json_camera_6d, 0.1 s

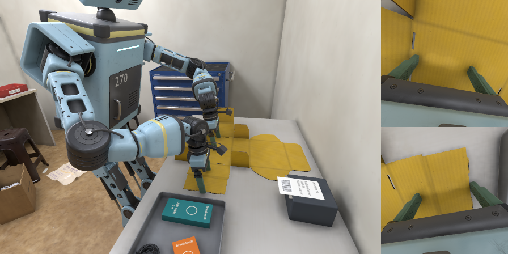R 54 186 759, 20 88 44, -22 47 -85, 110. L 125 68 993, 25 89 38, -24 43 -87, 110. Base. Camera 518, -5 -90 -44
{"right": {"position": [0.054, 0.186, 0.759], "rotation": [0.955, -0.074, -0.288, -0.220, 0.474, -0.852], "gripper": 0.110}, "left": {"position": [0.125, 0.068, 0.993], "rotation": [0.937, -0.126, -0.326, -0.243, 0.435, -0.867], "gripper": 0.110}, "base": [0.000, 0.000, 0.000]}

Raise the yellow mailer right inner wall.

{"right": {"position": [0.056, 0.184, 0.764], "rotation": [0.955, -0.072, -0.289, -0.220, 0.483, -0.847], "gripper": 0.110}, "left": {"position": [0.124, 0.078, 0.998], "rotation": [0.939, -0.120, -0.323, -0.242, 0.436, -0.866], "gripper": 0.110}, "base": [0.000, 0.000, 0.000]}
